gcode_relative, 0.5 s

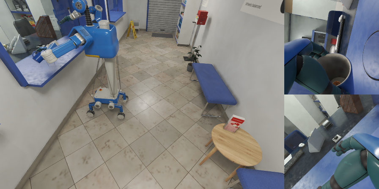R 470 -166 1273, 63 69 -35, 64 -72 -28, 96, tips 15 -12 123, 21 106 124, 4 106 125. L 571 237 1015, 45 50 -74, -89 32 -33, 71, tips 16 -1 126, 21 -87 126, 4 -88 126. Base. Camera -588 1498 1665, 2 -75 -66, -100 -6 4

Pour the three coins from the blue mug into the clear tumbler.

T1 G91 G1 X-0.1 Y-0.4 Z0.0
T2 G91 G1 X-6.3 Y-22.7 Z-0.2 A16.6 B-8.0 C-7.3 S57.8
T2 M100 (thumb) -1.2 0.5 0.8
